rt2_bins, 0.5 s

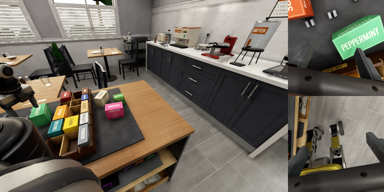R 291 -179 266, 0 0 -100, 0 -100 0, 110. L 78 726 121, -7 13 -99, 89 46 0, 74. Base. Head 35 35. Camera 111 51 470, 66 47 -58, 58 -81 0

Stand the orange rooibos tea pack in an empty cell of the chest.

0 128 128 128 128 128 128 0 55 126 126 128 129 193 76 128 128 128 128 128
